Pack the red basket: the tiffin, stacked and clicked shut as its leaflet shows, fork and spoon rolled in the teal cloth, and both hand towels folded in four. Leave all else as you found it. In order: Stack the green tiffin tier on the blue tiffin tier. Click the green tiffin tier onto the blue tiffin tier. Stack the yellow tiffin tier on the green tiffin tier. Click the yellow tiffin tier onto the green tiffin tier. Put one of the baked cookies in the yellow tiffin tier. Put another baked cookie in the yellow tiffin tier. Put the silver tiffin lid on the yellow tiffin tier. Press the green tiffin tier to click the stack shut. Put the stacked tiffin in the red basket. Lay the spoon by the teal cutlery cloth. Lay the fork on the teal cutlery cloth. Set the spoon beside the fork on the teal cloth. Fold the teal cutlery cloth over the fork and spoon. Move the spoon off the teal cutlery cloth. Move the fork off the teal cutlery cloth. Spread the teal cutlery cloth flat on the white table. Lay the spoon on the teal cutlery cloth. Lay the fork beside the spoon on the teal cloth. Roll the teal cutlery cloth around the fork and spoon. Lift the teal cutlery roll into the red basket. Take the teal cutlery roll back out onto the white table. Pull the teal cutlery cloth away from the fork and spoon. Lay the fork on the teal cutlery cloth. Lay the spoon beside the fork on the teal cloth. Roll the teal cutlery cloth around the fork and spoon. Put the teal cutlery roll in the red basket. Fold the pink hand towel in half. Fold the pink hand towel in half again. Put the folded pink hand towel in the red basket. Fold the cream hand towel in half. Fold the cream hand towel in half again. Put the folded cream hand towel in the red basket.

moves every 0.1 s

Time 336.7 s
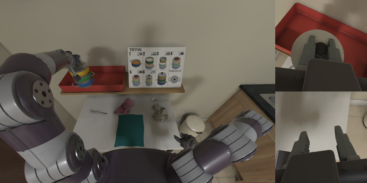C548 R581704320480577561595500532051e614595295 L408582384471555579594500534025e449534275 E500548

L461498515501493500500
L462498516501494500500
L464498518501495500500
L466498520501496501500
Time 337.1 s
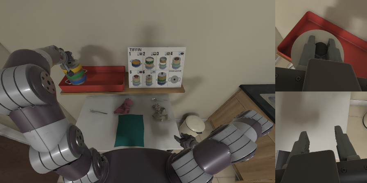C548 R581704319480577561595500532051e614595295 L392583392466555576591500541025e442538285 E500548

L466500522501496500500
L467500524501496500500
L468500526501496501500
L471500526501497501500
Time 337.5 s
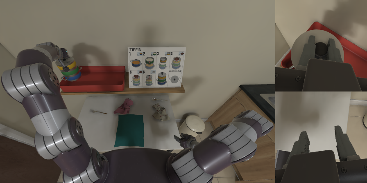C548 R581704319480577561595500532051e614595294 L379584403461555574589500546025e434545298 E500548

L477499522501497500500
L484498515
L492496507
hold
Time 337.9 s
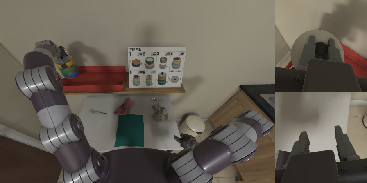C548 R581704319480577561595500532051e614595294 L373585409460554574588500548025e429553305 E500548

hold
hold
hold
hold
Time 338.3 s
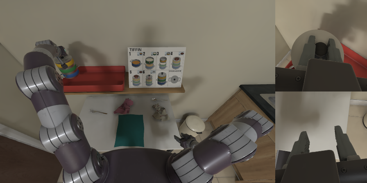C548 R581704319480577561595500532051e614595294 L373585409460554574588500548025e429553306 E500548

hold
hold
L502496497
L502495497
L502496497
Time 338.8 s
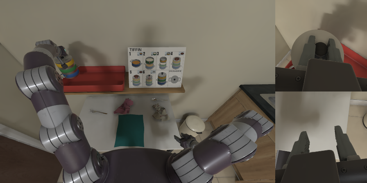C548 R581704319480577561595500532051e614595294 L373584409460554574588500548025e429552306 E500548

hold
hold
L501497498
L501500500
L502504501
